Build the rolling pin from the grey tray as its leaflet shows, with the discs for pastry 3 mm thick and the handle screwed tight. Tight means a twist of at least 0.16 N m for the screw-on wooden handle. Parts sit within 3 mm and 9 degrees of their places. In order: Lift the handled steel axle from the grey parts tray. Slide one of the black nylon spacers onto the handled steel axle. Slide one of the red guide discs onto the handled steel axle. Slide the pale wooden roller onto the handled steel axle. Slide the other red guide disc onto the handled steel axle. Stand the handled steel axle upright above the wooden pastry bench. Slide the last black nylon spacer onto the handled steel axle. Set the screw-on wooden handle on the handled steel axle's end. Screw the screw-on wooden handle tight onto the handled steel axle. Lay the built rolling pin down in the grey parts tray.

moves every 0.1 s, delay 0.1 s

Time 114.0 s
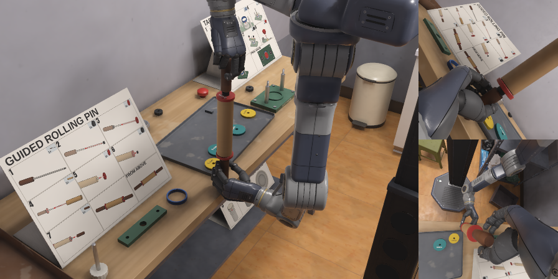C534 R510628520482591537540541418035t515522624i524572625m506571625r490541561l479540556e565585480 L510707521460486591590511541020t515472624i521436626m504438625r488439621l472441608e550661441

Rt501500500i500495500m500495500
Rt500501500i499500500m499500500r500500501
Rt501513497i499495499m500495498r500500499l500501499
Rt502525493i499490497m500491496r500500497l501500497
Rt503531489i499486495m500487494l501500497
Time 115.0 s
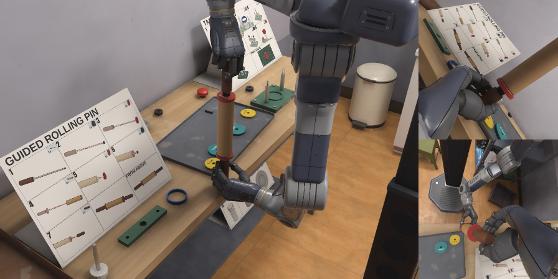C534 R510628519487591538530540414024t515527624i524566625m506567625r490540561l479540554e564585480 L510707521460486591590511541020t515472624i521436626m504438625r488439621l472441608e550661441

R497500501501548501500t502522493i498489497m500487495l500500498
R497500502501550500500t502521493r500501498l500501498
R498500502501550500500t502520494i498490498m500488496e504500496
R499500502501550500500r499501499
R499500503501550500500t503519495m500489496r499501499l500501499e506502494
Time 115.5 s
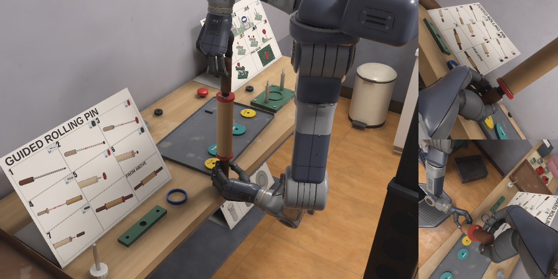C534 R509628520522591534453540422024t515527624i524566625m505567625r491541557l479541551e565585479 L510707521460486591590511541020t515471624i521436626m504438625r488439621l472441608e550661441

R499500504502550500500i499491497
R500500504501549499500t503518495m500490496r500501499e507505494
R501500503501549499500i499492497r500501499e507504494
R502500504501550499500i499492498
R503500504501550499500t502519494
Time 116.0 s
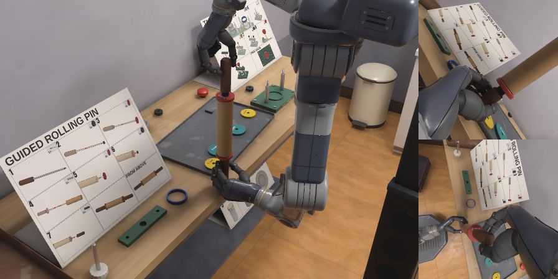C534 R509628521541591503409541493025t515526624i524566625m505566625r490542556l478542551e568586476 L510707521460486591590511541020t515471624i521436626m504438625r488439621l472441608e550661441

R503500503500545499500t502521494i498491498m500489496e506506495
R502500502500535500500
R502500501500522499500i498490497e503495497
R502500500499510499500
R502499500499502499500 Ll501501500
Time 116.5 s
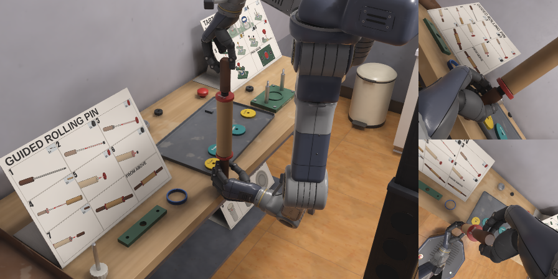C534 R509628521532592476427540556024t515527624i523567625m505566625r490543556l478542550e571589474 L510707521460486591590511541020t515471624i521436626m504438625r488439621l472441608e550661441

hold
R501500500
Rt501511498i499495499m500494498
R501500500499499499500t499500500i500500501m500500501
R501500499499490499500t500499500i500502500m500502500
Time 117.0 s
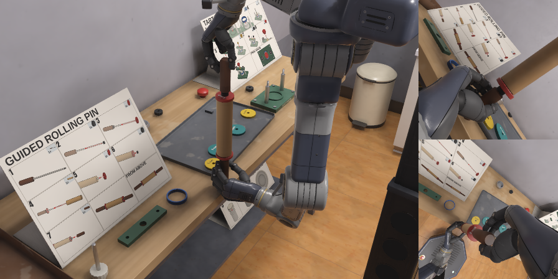C534 R509628521532592475428540557025t514526624i523567625m505566625r490543556l478542550e571588474 L510707521460486591590511541020t515471624i521436626m504438625r488439621l473441609e550661441

R501500498499475499500t500498500i500503500m500503500
R500500497500461500500t500497500i500503500m500504500e495494504
R500499497500451500500i500502500
R501499496500445500500m500502500r500500501
R502499496499443500500r500498503l500499501
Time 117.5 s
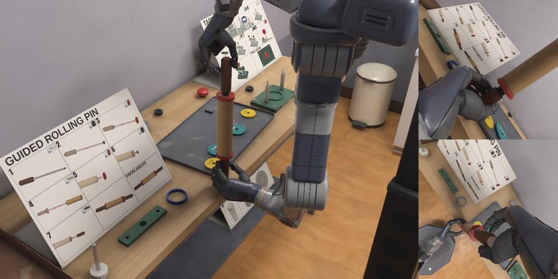C534 R509628520541591495410541511033t514523625i523571625m505570625r490543556l478542550e569586475 L510707521460486591590511541020t515472624i521436626m504438625r488439621l473441609e550661441

R503500496499443500500t501500500m501501500r500497503l500498505
R503500498500443500500r500498503
R504500498500442500500e493496507
R505499498499442500500r500500501e495495505
R506499499499443501500r500501501e496499504
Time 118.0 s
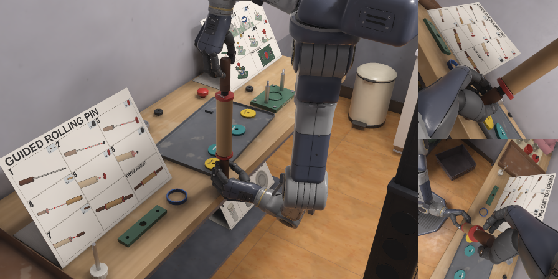C534 R509628520524591534449542425034t515522625i523571625m506572625r490540560l478540555e565585479 L510707521460486591590511541020t515471624i521436626m504438625r488439621l473441609e550661441

R506500500500443501500e497503503
R506500501500450500500r500501501e498500502
R504500501500463500500l501500500e500497500 Ll499501500
R503500501500477500500
R502499500500490500500
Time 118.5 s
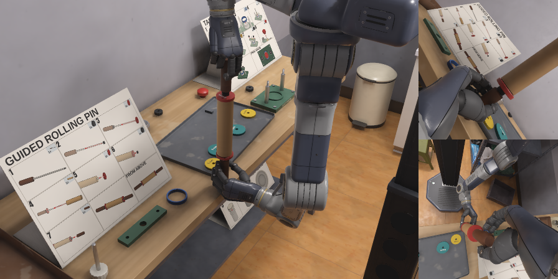C534 R510628520485591539532541415034t515522625i523571625m506572625r490541561l478540556e565585480 L510707521460486591590511541020t515472624i521436626m504438625r488439621l472441609e550661441

hold
hold
R501500501
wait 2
R501500501r500500501l500500501
hold
Ri500501500r500500502l500500502
Rr500500502
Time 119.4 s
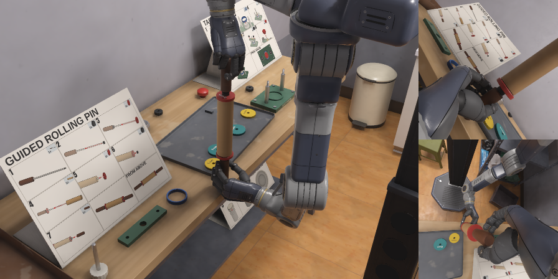C534 R510628520482591537539541418034t515522625i523571625m506572625r490541562l478540557e564585480 L510707521460486591590511541020t515472624i521436626m504438625r488439621l472441609e550661441

Rr500500502l500500502
Rt500505500i500496500m500496500r500499503l500499502
Rt500506500m500495500
Ri500495500m500495500 Ll501502500
Rt500501500i500499500m500499500
Rt501513497i499494499m500495498r500501499l501500499
Rt502524492i499489497m500491496r500500497l501500497
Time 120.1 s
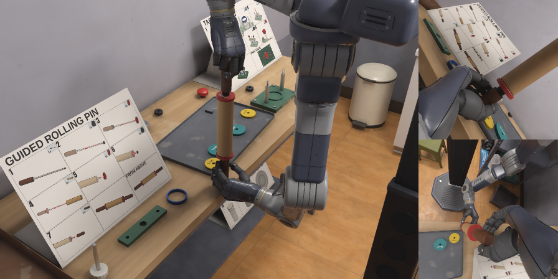C534 R510628520482591537539541418028t515525625i524569626m506567625r490540566l478539559e564585480 L510707521460486591590511541020t515472624i521436626m504438625r488439621l472441609e550661441

R501500500500502500500t502526491i499487496m500489495
R500500500500511500500t502523492i499488496r500500497l501500497
R499500501500522500500i498487496m499487495r500500497l501501497
R499500501501535500500t503522493i498488497r500500497
R498500501501545500500r500500497l500500498
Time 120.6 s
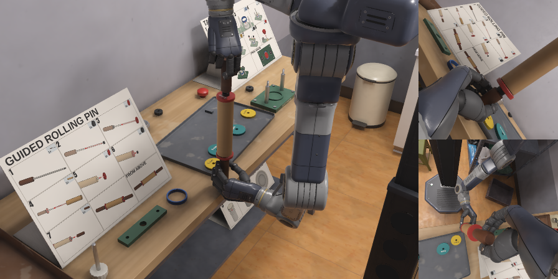C534 R510628520492592539519540410024t514528624i524567625m506568625r490540561l479540555e564584480 L510707521460486591590511541020t515472624i521436626m504438625r488439621l472441609e550661441

R497500501501549501500r500500497l500500498
R497500502501550501500e505500495
R498500502501550500500
R499500502501550499500t504521494m500488496r499501498l500501499e506502494
R500500503501550499500
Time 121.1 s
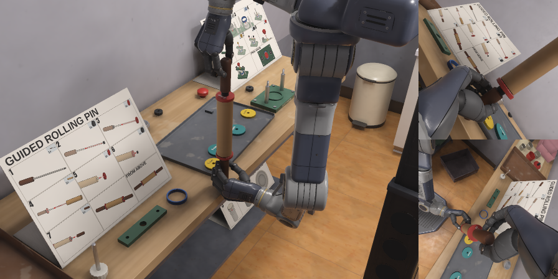C534 R509628520528592529439540432024t514528624i524567625m506567625r491540558l479540552e565584479 L510707521460486591590511541020t515471624i521436626m504438625r488439621l472441609e550661441

R500500504501550500500i498489497r500501499e507504493
R500500504501550500500t503521494m499489496r500502499l500501499e507505493
R501500504501550499500t503520494e507507493
R502500504501550499500e505506495
R503500503500548499500e506507495
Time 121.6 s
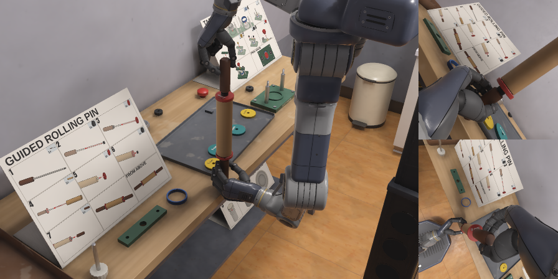C534 R509628521540591495409541511025t515527624i523567625m506567625r490542556l478541551e568587476 L510707521460486591591511541020t515471624i521436626m504438625r488439621l472441609e550661441

R503500502500540499500
R502500502500529499500
R502500501500516499500
hold
hold
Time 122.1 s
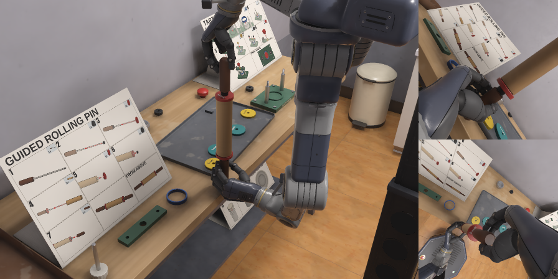C534 R509628522531591475428540557025t515527624i523567625m505567625r490542556l478542551e570590474 L510707521460487591591511541020t515471624i521436626m504438625r488439621l472441609e550661441

hold
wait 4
R502500499500499499500t501510498i500495499m500495499
R502500499500495499500t499500500i500499500m500499500
R501500499499483499500t500499500i500501500m500502500e497494502
R500500498499469500500t500498500i500503500m500503500
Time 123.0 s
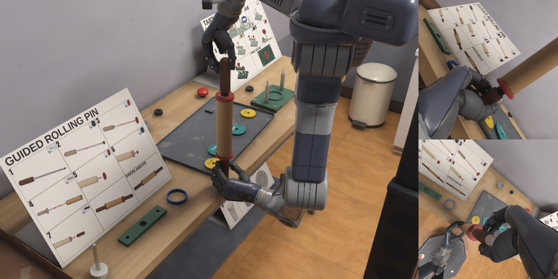C534 R509628521533591476427541555026t515526624i523568625m505567625r490542556l478542551e571590474 L510707521460486591590511541020t515471624i521436626m504438625r488439621l472441609e550661441

R499499497499456500500t500498500i500504500m500504500
R500499497500447500500i500502500m500503500e493490506
R501500497500443500500t500498500m500501500 Lm501506498
R503499496499443500500e493493506
R503499496499443500500e493499507 Le499499501
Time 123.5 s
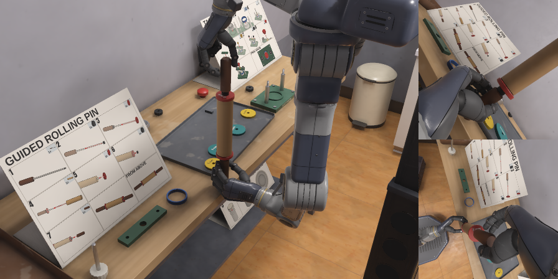C534 R509629521541591509411542481033t515523625i523571625m505571625r490542556l478542551e568586477 L510707521460487591590511541020t515472624i521436626m505438625r488439621l472441609e550661441

R504500497499443501500e494501506
R505500498500443501500e495496505
R505499499500442500500t500501500e495495505
R506500500500442500500e495500505
R506500501499445500500e497502503
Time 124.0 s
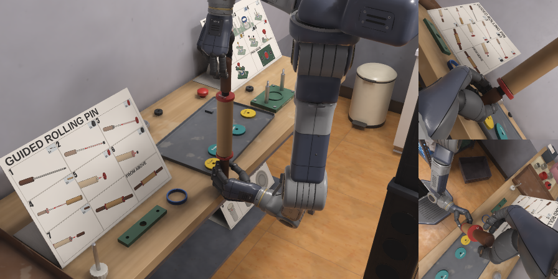C534 R509628520511591540476541412034t515522625i523571625m505571625r490542556l478542551e565585480 L510707521460487591591511541020t515472624i521436626m505438625r488439621l472441609e550661441

R505500501499456500500e499498501
R503500501500470500500e500498500
R502499500500484500500t500499500r500500503l500500502
hold
hold
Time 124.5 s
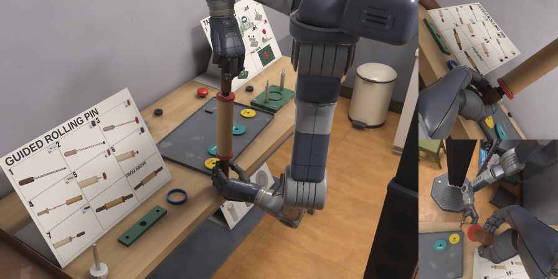C534 R510628520483591537540541418033t515523625i523571625m505571625r490542557l478542551e564585480 L510707521460486591590511541020t515472624i521436626m505438625r488439621l472441609e550661442

Rm501501500r500500502l500500502
Ri500501500l501497503
Rr500497504l501498504
Rt500506500i500495500m500495500r500498506l501498505
Rm500495500l500500504
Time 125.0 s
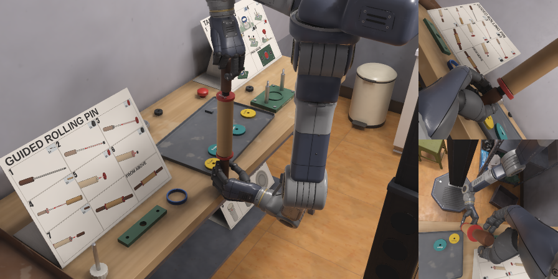C534 R510628520483591537540541418035t515522625i523572625m506572625r490540562l479539556e564585480 L510707521460487591590511541020t515472624i521436626m505438625r488439621l472441609e550661441

Rt500506500i500495500m500495500
Rt501505498i500497499m500499499
Rt501516496i499492498m500494498r500501498l500500498
Rt502525492i499488496m499490496r500500497l501500497
R501500500500506500500t502525491i498487496m499488495r500500497
R500500500500517500500t502517495i499490497m500492497r500500497l501501497
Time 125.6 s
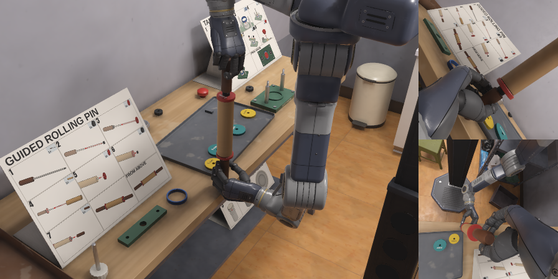C534 R510628520483592537539540417024t515528624i524568625m506567625r490540564l479539557e564585480 L510707521460486591590511541020t515472624i521436626m505438625r488439621l472441609e550661441

R499500500501529501500r500500497
R498500501501541501500t503518494i498489497m500491497r500500497l500500498
R498500501501548500500t503521493r500500497l500500498
R498500501501550500500t503519494i498490497m500492497l500500498
R498500502501549500500t503520494i498489497m500491497r500501497l500501498e504499496
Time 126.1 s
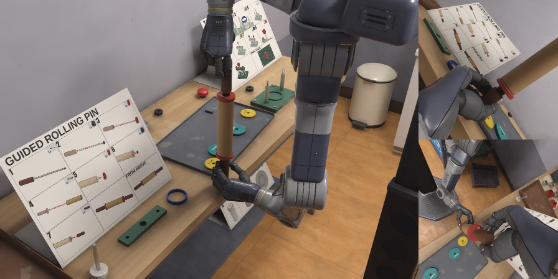C534 R509628520511592539477540412024t514528624i524567625m505567625r490540559l479540554e564584480 L510707521460486591590511541020t515471624i521436626m505438625r488439621l472441609e550661441

R498500503501550500500t503521493i498488496m500490496l500501498
R499500503501550500500
R500499503501550500500t503518494i498490497m500492497r499501499l500501499e507504493
R500499503501550499500t503521493i498488497m500490497
R501500503501549499500t503519494i499489497m501491497r500501499e506505493
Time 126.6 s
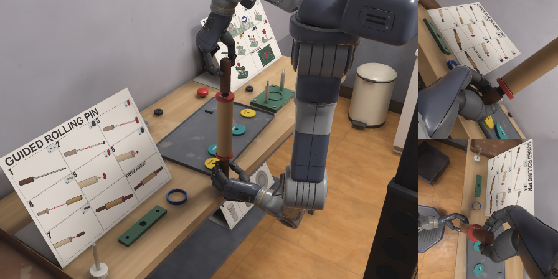C534 R509628521538591514414540468024t514528624i523568625m505567625r490542557l478541551e567585477 L510707521460486591591511541020t515471624i521436626m505437625r488439621l472441609e550661441

R502499504501549500500t503522493i498487497m501490497r500502499
R502499504500550500500t503524492i498486496m500489496e507506494
R502500503500545499500t503523492e504503496
R503500502500535499500t503515496i498490497m500492497
R503499501500522499500e503496498
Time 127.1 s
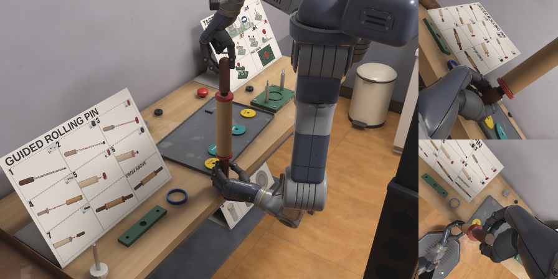C534 R509629522534592480421540546024t514528624i524567625m506567625r490543556l478542551e570588474 L510707521460486591590511541020t516471624i521436626m505437625r488439621l472441609e550661441

R502499500500510499500t503514497i499491498m500493498
Rm500494498
hold
R501500501t502513496i498491498
R501500501499499499500t501507498i499496499m500497499
R501500500499498499500t500499500i500499500m500500501
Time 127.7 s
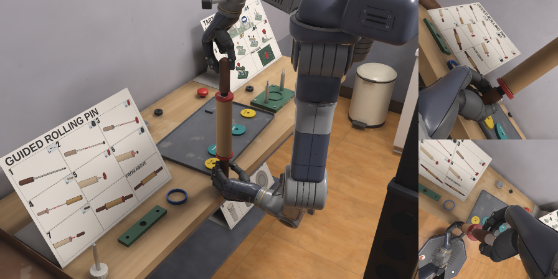C534 R509628521532592475428540557024t515528624i524568625m506567625r490543556l478542551e571587474 L510707521460486591590511541020t515471624i521436626m505437625r488439621l472441609e550661442

R501500499500490500500t500499500i500501500m500502500
R501500498500476500500t500498500i500503500m500504500
R500499497499462500500t500497500i500504500m500505500
R500499496499451500500i500503500m500503500
R501499496500444500500i500501500m500501500
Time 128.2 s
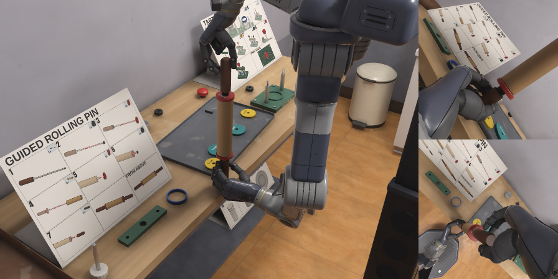C534 R509628521539591487413541529031t515524624i524571625m506570625r490543556l478542551e570587475 L510707521460487591591511541020t515472624i521436626m505437625r488439621l472441609e550661442

R502499496500442500500
R503500496500443500500m500499500
R504500497499443500500
R504500497499443500500
R505499498500443501500e495494505
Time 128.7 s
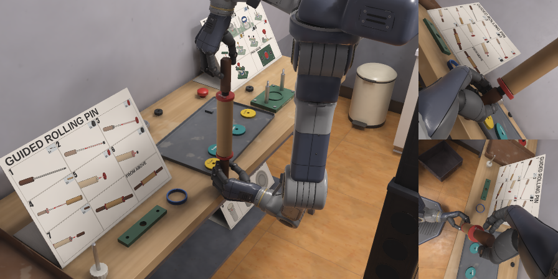C534 R509628520530591528434541437034t515522624i524572625m506571625r490543556l478542551e566586478 L510707521460487591590511541020t515471624i521436626m505438625r488439621l472441609e550661442

R506499499500443501500e497492503
R506499499499442500500e497499503
R505500501500450500500e497500503
R504500501500463500500e499497501
R503500501500477500500t500499500r500499501l500500501e500498500
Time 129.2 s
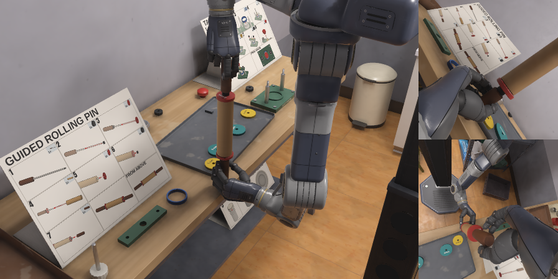C534 R510628520494591540515541410034t515522624i524572625m506570625r490543556l478542551e564585480 L510707521460486591590511541020t515472624i521436626m505438625r488439621l472441609e550661442

R502500501500490500500l500499501
hold
Rm500501500r500499502l501498503
Rr500498506l501498503
Rm501501500l501499505
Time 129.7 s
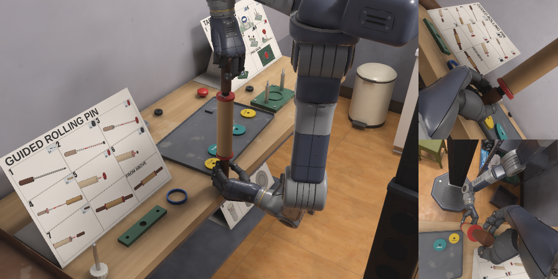C534 R510628520482591537540541418035t515522624i524572625m506571625r490542557l478540553e564584480 L510707521460487591590511541020t515472624i521436626m505438625r488439621l472441609e550661441

Rt500505500i500495500m501496500r500499507l500500505
Lt496470488i499518494m499506498l500502499
Rt500505500i500495500m500496500
Rt500501500i499499500m500501500
Rt501513497i499494498m500496498r500500499l501500499
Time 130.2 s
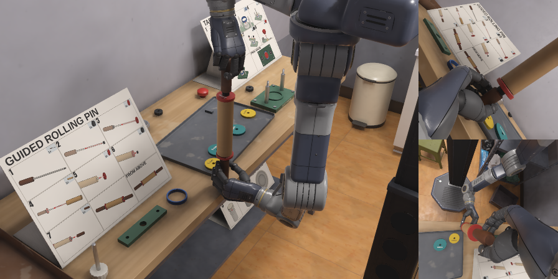C534 R510629520483591537539541418028t515525625i524568626m507568625r490540566l478539559e564584480 L510707521460487591590511541020t515471624i521436626m504438625r488439621l472441609e550661441

Rt503524492i498489496m499490496r500500497l501500497 Lm500506497l501503499
R501499500500502500500t503529489i498486495m499487495
R500499500500511500500t503527490i498486496r500500497l501500497
R500499500500522500500t503527490i498485496m500485495r500500497
R499499500501535501500r500500497l500500498
R498499500502545501500t504525491r500500497l500500498
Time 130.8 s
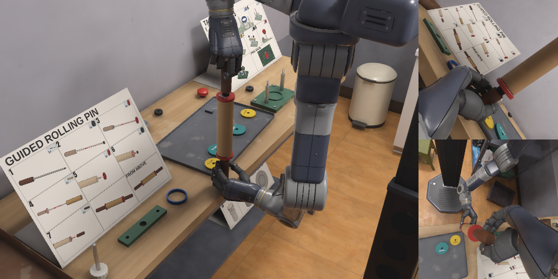C534 R510629520490592538525540412024t514528624i524567625m506568625r490540562l479539555e564584480 L510707521460486591590511541020t515472624i521436626m504438625r488439621l472441609e550661441

R497500500501549500500t504524492i498487496m499486495r500500497l500501498
R498500502501550500500t503522493i499488497m499487495r500501497l500501498
R498499503502550500500t503520494i499489497m499488496l500501498
R499499503502550500500t503519494m500489496
R500499503501550500500t503518494i498490497r499501499l500501499e507501493
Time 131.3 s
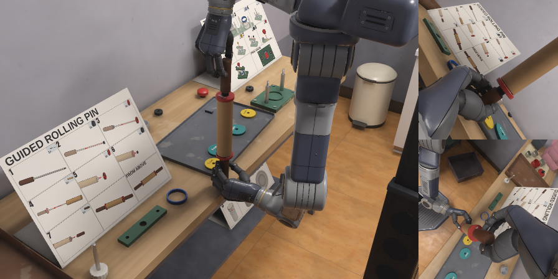C534 R509628520524592532446540426025t514528624i524567625m506568625r490540558l479541552e565585479 L510707521460486591590511541020t515471624i521436626m504438625r488439621l472441609e550661441

R500499503501550499500e508498493
R500499503501550499500r500501499
R501499503501550499500t503521494i499489497r500502499e506504494
R502499504501550499500t503522493m499488496
R503499504500548499500t503523493i498488497
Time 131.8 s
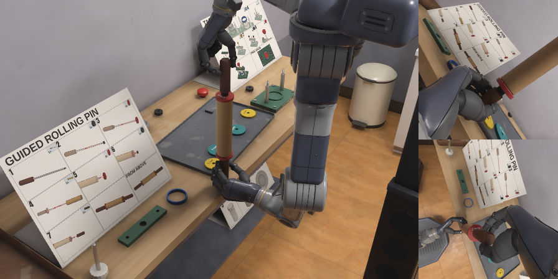C534 R509629521541591499409541502025t514527624i524567625m507568625r490542556l478542551e569586476 L510707521460486591591511541020t515471624i521436626m504438625r488439621l472441609e550661441

R503499503500540499500t503522493e503504497
R503499502500529499500
R502499500500516499500
Rt503520494i499489497
hold
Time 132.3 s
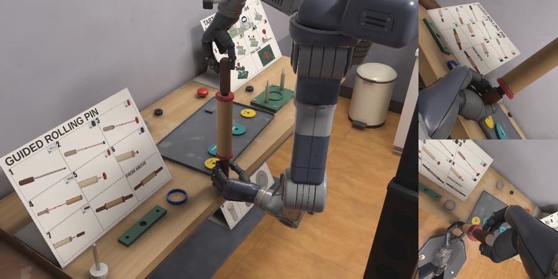C534 R509629521531592475428540557025t514528624i524567625m506568625r490543556l478542551e571589474 L510707521460486591591511541020t515471624i521436626m504438625r488439621l472441609e550662440

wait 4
R502498500t503519494i498490497m500489496
hold
hold
R501498500499499499500t502514496i499492498m500491497
R501498500499496499500t501505499i500497499m500497499
R501498499499483499500t500499500i500501500m500501500
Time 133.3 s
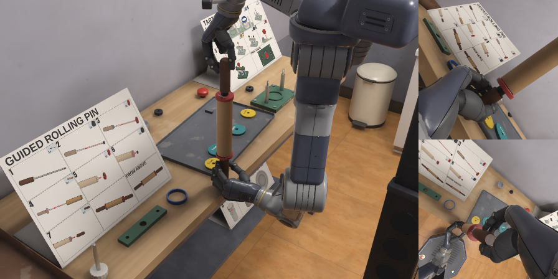C534 R509629521532591475428541556025t515527624i524567625m506568625r490543556l478542551e571589474 L510707521460486591591511541020t515471624i521436626m504438625r488439621l472441609e550662440

R500498497500468500500t499498500i500502500m500502500
R500499497500456500500t499497500i500502500m500504500e495490503
R501500496500447499500i500502500
R501500496499443500500t500498500i500502500
R502500496499443500500m499500500
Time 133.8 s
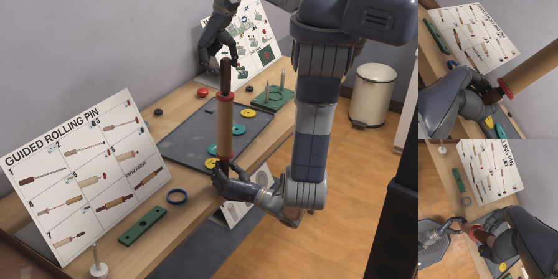C534 R509628521541591505409542491032t514524624i524571625m506572625r490543556l478542551e569586476 L510707521460486591590511541020t515471624i521436626m504438625r488439621l472441609e550661441

R503500497500443500500t500499500m500499500r500499502l500499501
R505500497500443500500
R506500498499443500500l501499502e494499506 Li499519493m501506498l499503499
R505499499499442500500r500500502l500500502e495494505
R505499499499442500500m500501500l500500502e499494502
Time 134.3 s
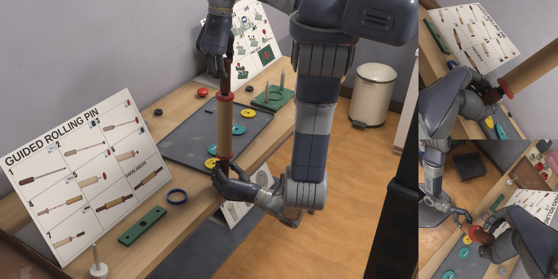C534 R510628520516591538467541415033t514523624i524571625m506571625r490542558l478540553e565586479 L510707521460486591590511541020t515472624i521436626m504438625r488439621l472442608e550661441

R506500500499445500500l500500501e498500502
R505500501500456500500e499500501 Ll501502500
R504499501500470500500e501496499
R503499500499484500500r500499502l501500501
hold
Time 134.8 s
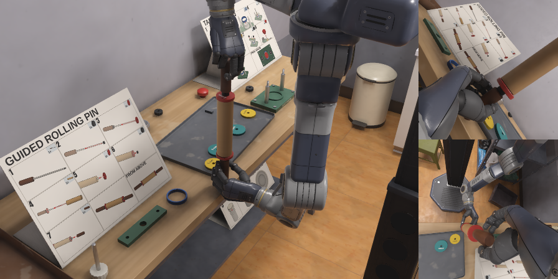C534 R510628520483591537539541417034t514522624i524571625m506572625r490542560l478540554e564584480 L510707521460486591590511541020t515472624i522436626m505438625r488439621l472441609e550661441

R501500501
Rl500499501
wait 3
R501500501
hold
Rr500500501l500500501
